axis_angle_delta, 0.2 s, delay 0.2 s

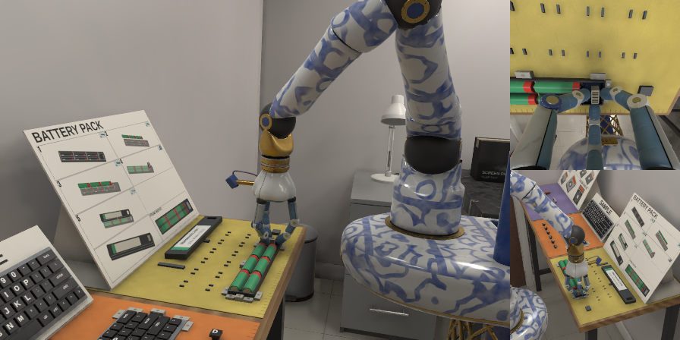R 378 64 27, 1 -4 -100, -52 -86 3, 19, tips 0 -17 146, 16 9 147, -15 8 146. Camera 256 968 378, 17 -96 -22, -98 -18 3

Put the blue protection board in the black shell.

position: 0.0 0.0 0.5; gripper: 2.2; thumb: 0.0 -0.2 0.0; index: 0.0 0.0 0.0; middle: -0.2 0.1 0.0
